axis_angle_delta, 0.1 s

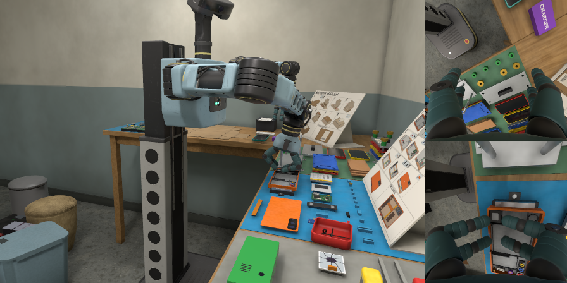R 355 -70 20, -21 0 -98, 98 -1 -21, 14, tips 19 -15 109, 19 15 109, -19 15 109, -19 -15 109. L 331 370 154, 0 0 -100, 50 87 0, 112, tips 19 66 131, 19 -66 131, -19 -66 131, -19 66 131. Base. Camera 448 -1014 321, -32 92 -21, 94 33 1

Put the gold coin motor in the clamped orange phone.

right position: 0.1 0.0 0.9; gripper: 1.4; thumb: 0.0 0.0 0.0; index: 0.0 0.0 0.0; middle: 0.0 0.0 0.0; ring: 0.0 0.0 0.0
left position: 0.0 0.0 0.0; index: 0.0 0.0 0.0; middle: 0.0 0.0 0.0; ring: 0.0 0.0 0.0
base: 0.0 0.0 0.0
